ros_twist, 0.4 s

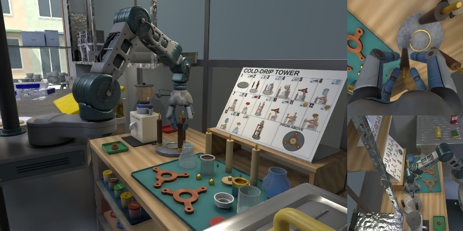R 574 22 905, 0 0 -100, 99 10 0, 44, tips 0 -31 158, 32 0 157, 0 32 158, -32 0 157. Base. Camera 19 -871 1192, 49 84 -23, 86 -50 0

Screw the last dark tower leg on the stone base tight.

twist: {linear: {x: 0.000, y: 0.001, z: 0.000}, angular: {x: 0.00, y: 0.00, z: 2.21}}
gripper: {position: 0.038}
thumb: {thumb_x: 0.000, thumb_y: 0.012, thumb_z: 0.000}
index: {index_x: -0.014, index_y: 0.000, index_z: -0.001}
middle: {middle_x: 0.000, middle_y: -0.015, middle_z: 0.000}
ring: {ring_x: 0.010, ring_y: 0.000, ring_z: 0.003}
cmd_vel: {linear: {x: 0.000, y: 0.000}, angular: {z: 0.000}}
